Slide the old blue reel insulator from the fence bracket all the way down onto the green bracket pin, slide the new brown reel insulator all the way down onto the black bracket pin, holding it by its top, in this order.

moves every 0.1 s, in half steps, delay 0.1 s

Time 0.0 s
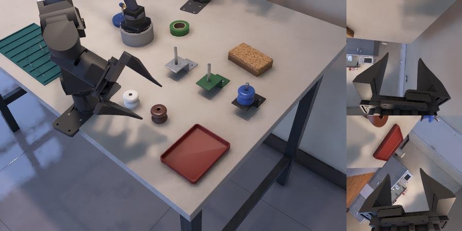C547 R483632375581544462559438552075 L567634502565559451565492576075

hold
R510494500494494502500
R526486499483484504500
R548482503470468509500
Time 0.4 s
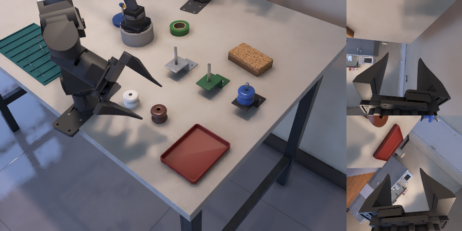C547 R483632375581545462558438553075 L567634502565559451565492576075

R573482508457452512500
R591480508446440513500
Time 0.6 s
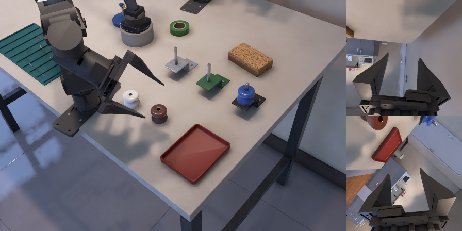C547 R485632377583545467556440557075 L567634502565559451565492576075

R602476507436434510500
R606476510434428507500
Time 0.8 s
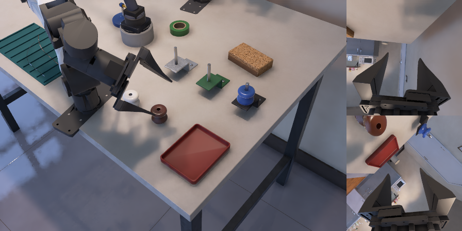C547 R490633380585547477549445568075 L567634502565559451565492576075

R609476517433424502500
R608478523436422498500
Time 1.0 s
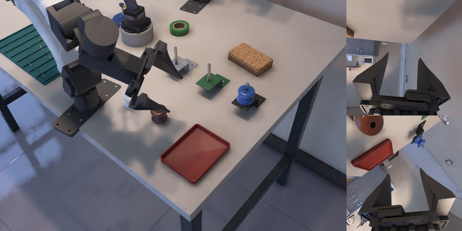C547 R497634383586549487538455581075 L567634502565559451565492576075

R606482531440418498500
R599490534444418497500
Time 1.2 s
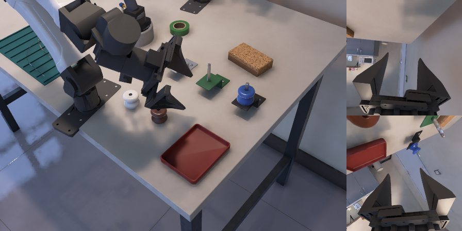C547 R504634385586550498522465591075 L567634502565559451565492576075

R591498537448416499500
R588504539450416498500
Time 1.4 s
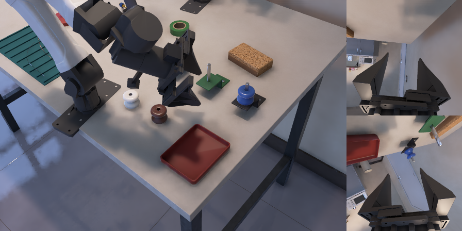C547 R510634388585552509506474597075 L567634502565559451565492576075

R587506542452416494500
R582504538458424492500
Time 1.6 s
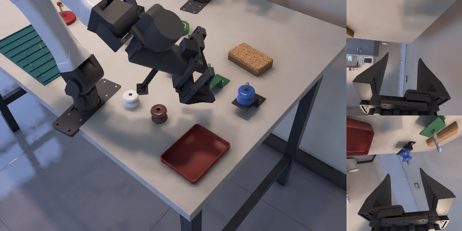C547 R516635391582555518489484598075 L567634502565559451565492576075

R572502533468436493500
R553498524477454494500
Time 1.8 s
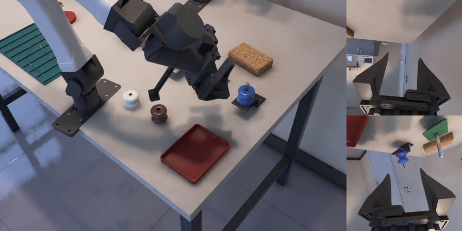C547 R522636393578557527471494596075 L567634502565559451565492576075

R534496518
hold
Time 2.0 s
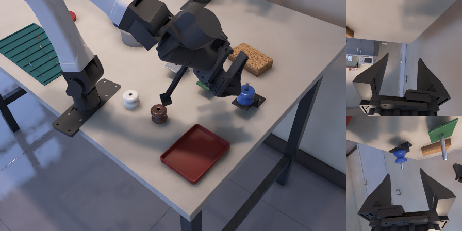C547 R527637395575558533460500592075 L567634502565559451565492576075

hold
hold
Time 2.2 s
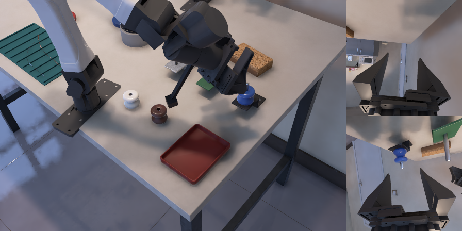C547 R528636395574558534456503590075 L567634502565559451565492576075

R507498507
R521504502500498500500
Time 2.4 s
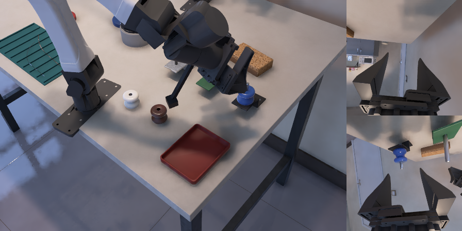C547 R528637396574558534455504589075 L567634502565559451565492576075

R539516500498500501500
R554534501499502506500
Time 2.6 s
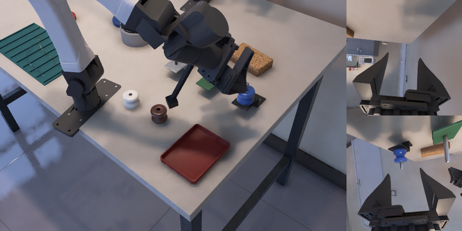C547 R528637396574558534455504589075 L567634502565559451565492576075

R568548504497502507500
R573546503
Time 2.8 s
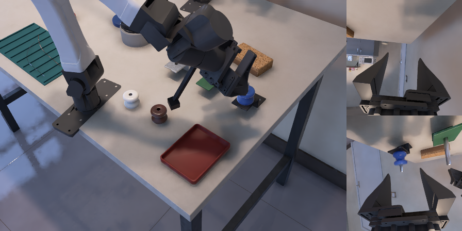C547 R530639396572560536454502589075 L567634502565559451565492576075

R569538506496504501500
R561528507497504499500
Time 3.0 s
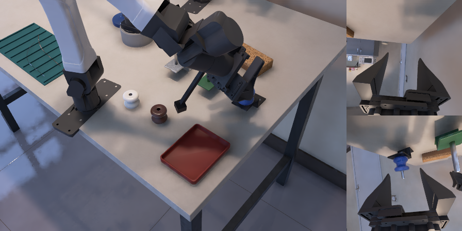C547 R533644397569562536454500589075 L567634502565559451565492576075

R551518506
R541508503499502496500
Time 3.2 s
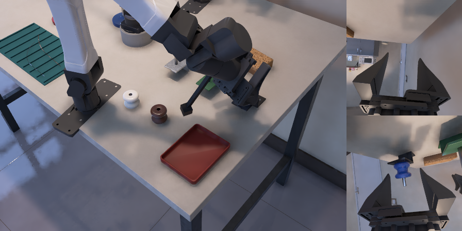C547 R536648398568564536454499589075 L567634502565559451565492576075

hold
hold
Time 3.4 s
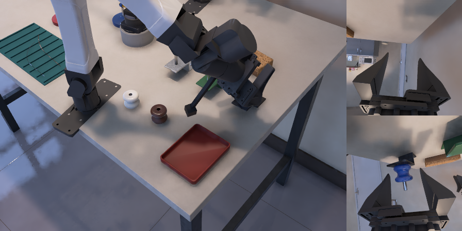C547 R538649399568564536454499589075 L567634502565559451565492576075

R523492499498502494460
R522490500498502494460
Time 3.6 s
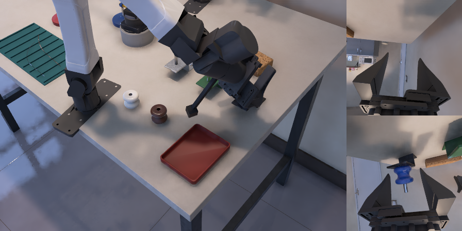C547 R539650399568564536454499589075 L567634502565559451565492576075

R520490498499502496460
R519492499498502497460
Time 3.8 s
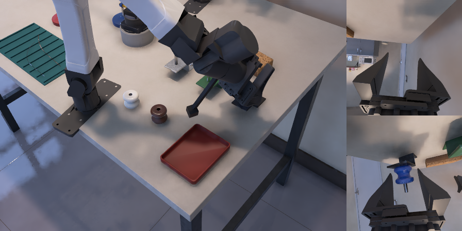C547 R539650399568564536454499589053 L567634502565559451565492576075

R518492498498502497490
R518492498498502497490
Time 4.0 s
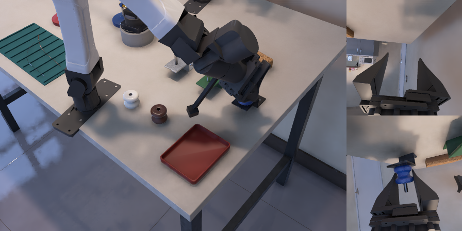C547 R539650399568564536454500589038 L567634502565559451565492576075

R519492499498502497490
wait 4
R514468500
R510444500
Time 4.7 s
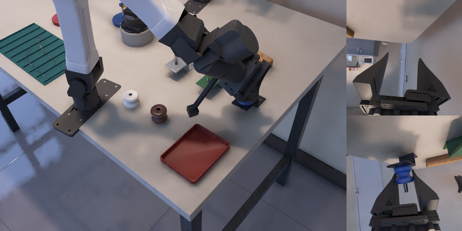C547 R539650399568564535454500589038 L567634502565559451565492576075

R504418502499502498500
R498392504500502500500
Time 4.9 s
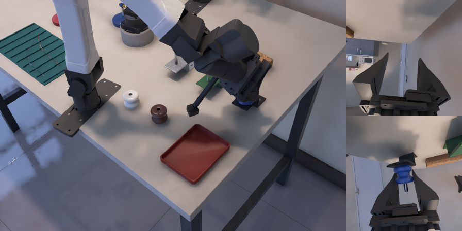C547 R539649399568565535454499589038 L567634502565559451565492576075

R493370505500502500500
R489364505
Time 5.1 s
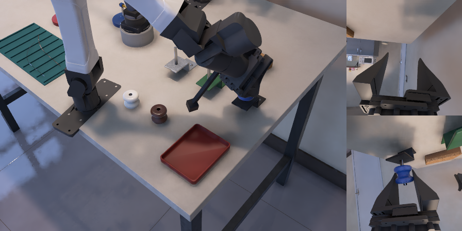C547 R539644399567565535454499589038 L567634502565559451565492576075

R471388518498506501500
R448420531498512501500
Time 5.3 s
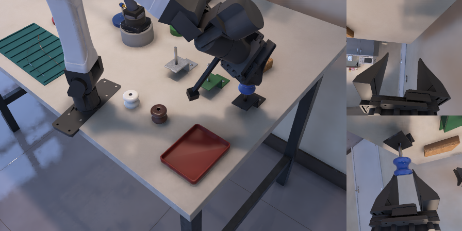C547 R540635399569564535455500589039 L567634502565559451565492576075

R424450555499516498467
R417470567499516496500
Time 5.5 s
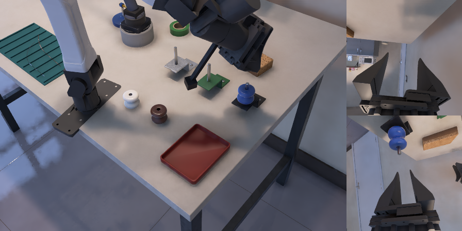C547 R538628400570563533456502590025 L567634502565559451565492576075

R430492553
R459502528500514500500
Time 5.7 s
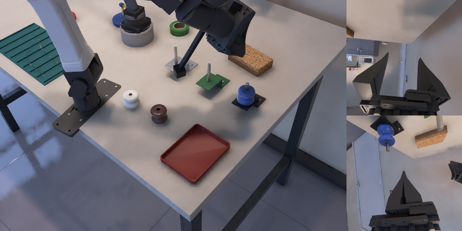C547 R531625406572562532457503590000 L567634502565559451565492576075

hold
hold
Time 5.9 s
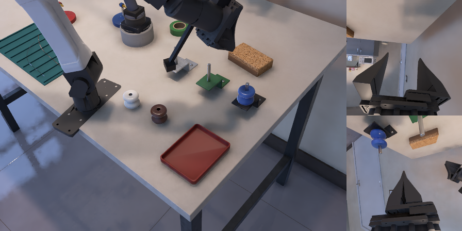C547 R528624408573561531459503591000 L567634502565559451565492576075

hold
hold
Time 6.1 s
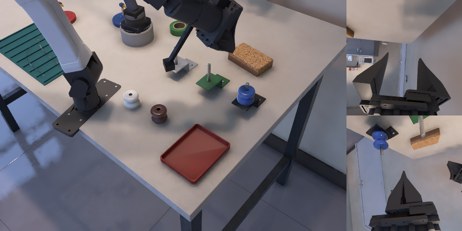C547 R528625408573562529461503592000 L567634502565559451565492576075

R502502499500500500540 L500500500
R503514493499494498540
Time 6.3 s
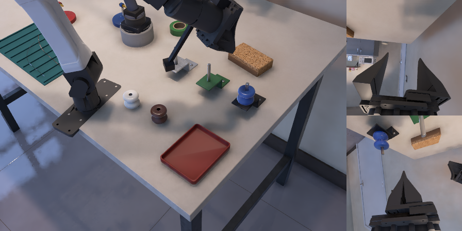C547 R528625408573562529461503592000 L567634502565559451565492576075

R506528484501490497540
R511548470502486499540
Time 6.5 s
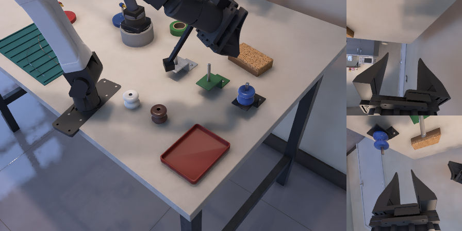C547 R528625407573562529461503592045 L567634502565559451565492576075

R515568455504482499524
R520580445504482502500
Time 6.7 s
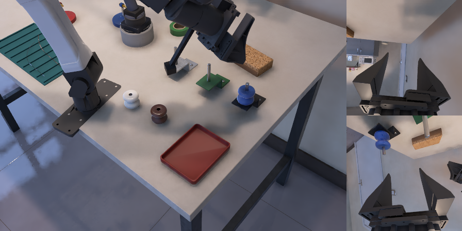C547 R529627405573561530460503592075 L567634502565559451565492576075

R524576440504482499500
R525556449502484496500
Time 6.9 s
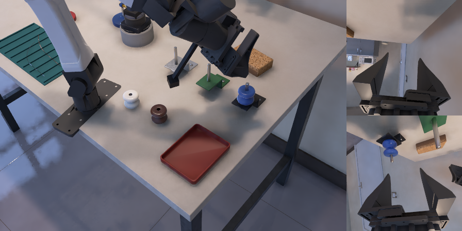C547 R530633400571563532458501591075 L567634502565559451565492576075

R525534459501488494500
R522514475
